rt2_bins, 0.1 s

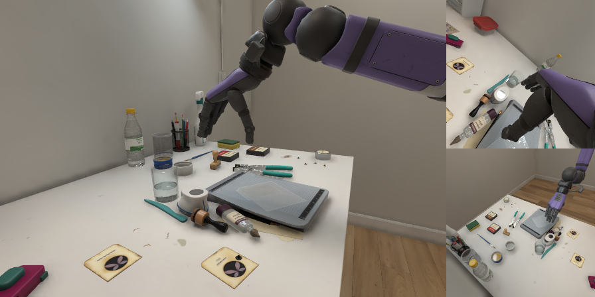R 505 21 187, 0 0 -100, 100 -1 0, 93, tips 15 -10 122, 21 103 119, 4 105 123, -13 105 119, -28 101 98. Base. Camera 265 450 282, 48 -84 -25, -87 -49 -2

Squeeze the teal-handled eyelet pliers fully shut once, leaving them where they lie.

0 127 115 126 130 128 116 0 128 128 128 128 128 128 128 128 128 128 128 128 128 128 128 128 128 128
